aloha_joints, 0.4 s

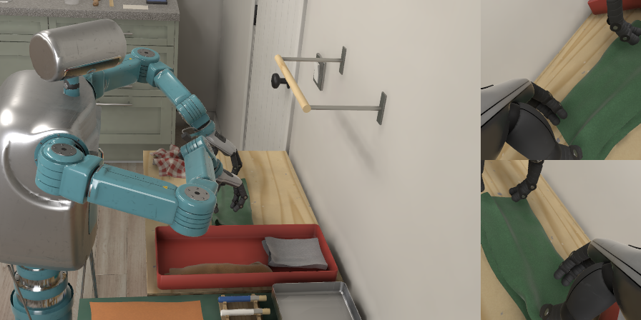R joints 90 21 -88 109 45 -79 72, 509 3 38, -1 -1 -100, 95 33 -2, 40, tips 15 19 124, 21 74 125, 4 74 125. L joints 100 54 -99 121 50 -63 66, 522 190 40, -1 0 -100, -98 21 1, 43, tips 15 -18 124, 21 -75 125, 4 -76 126. Torso joints 217. Base. Camera 238 -1571 1019, 17 87 -46, 99 -15 8
[1.743, 0.949, -1.733, 2.113, 0.870, -1.094, 1.148, 0.45, 0.015, -0.018, 0.124, 0.021, -0.075, 0.125, 0.004, -0.076, 0.126, 1.574, 0.367, -1.542, 1.909, 0.777, -1.376, 1.259, 0.42, 0.015, 0.019, 0.124, 0.021, 0.074, 0.125, 0.004, 0.074, 0.125, 0.217, 0.000, 0.000, 0.000]

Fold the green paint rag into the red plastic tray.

[1.767, 0.983, -1.726, 2.119, 0.970, -0.994, 0.940, 0.45, 0.015, -0.018, 0.124, 0.021, -0.076, 0.125, 0.004, -0.076, 0.126, 1.595, 0.396, -1.518, 1.865, 0.852, -1.255, 1.069, 0.42, 0.015, 0.019, 0.124, 0.021, 0.075, 0.125, 0.004, 0.074, 0.125, 0.217, 0.000, 0.000, 0.000]
